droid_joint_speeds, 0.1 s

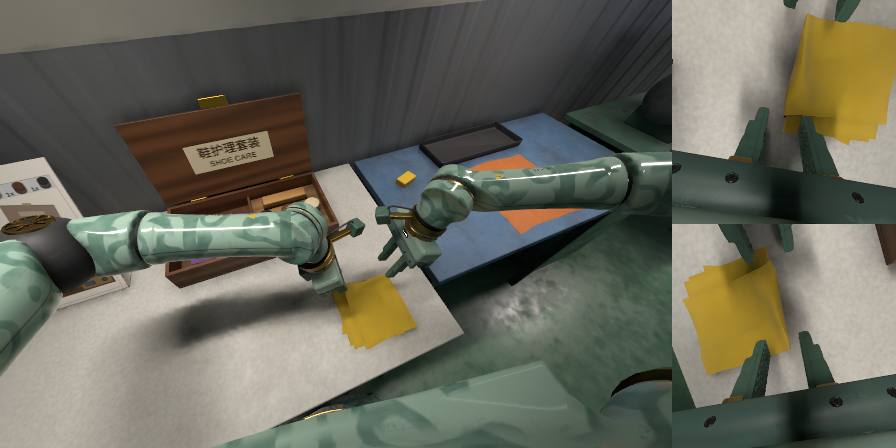R joints 87 59 -105 122 -113 64 -50, 378 -181 870, -3 36 -93, 100 6 -1, 32. L joints 79 13 -98 104 87 -76 30, 375 -71 853, 3 -32 -95, -100 -7 -1, 32. Torso joints 320. Base. Head -12 52. Camera 146 -16 1349, 60 -13 -79, -21 -98 0

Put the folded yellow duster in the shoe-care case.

[-0.10, 0.01, -0.03, -0.04, -0.06, -0.10, 0.00, 0.71, 0.00, -0.02, 0.00, -0.01, -0.01, 0.00, 0.01, 0.71, 0.000, 0.000, 0.000, 0.00, 0.00, 0.00]
